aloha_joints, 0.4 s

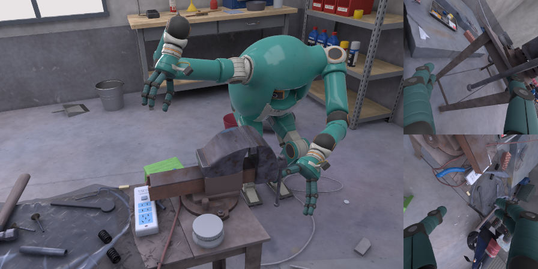R joints -16 101 95 88 -110 107 -145, 473 -635 921, 36 -42 -83, 67 -50 55, 90, tips 0 -54 145, 12 53 147, -12 53 147. L joints 93 2 -28 62 -145 37 -55, 686 -274 638, 51 -78 -35, -45 -59 67, 126, tips 0 76 145, 12 -74 147, -12 -74 147. Torso joints 166. Camera 1288 -708 1283, -84 21 -51, 27 96 -5
[1.629, 0.027, -0.495, 1.083, -2.526, 0.641, -0.961, 1.00, 0.000, 0.076, 0.145, 0.012, -0.074, 0.147, -0.012, -0.074, 0.147, -0.271, 1.766, 1.650, 1.537, -1.918, 1.870, -2.523, 0.71, 0.000, -0.054, 0.145, 0.012, 0.053, 0.147, -0.012, 0.053, 0.147, 0.166]

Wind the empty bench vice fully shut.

[1.655, 0.028, -0.494, 1.031, -2.490, 0.618, -0.988, 0.96, 0.000, 0.071, 0.147, 0.012, -0.074, 0.147, -0.012, -0.074, 0.147, -0.272, 1.767, 1.649, 1.535, -1.918, 1.869, -2.523, 0.71, 0.000, -0.054, 0.145, 0.012, 0.053, 0.146, -0.012, 0.053, 0.146, 0.166]
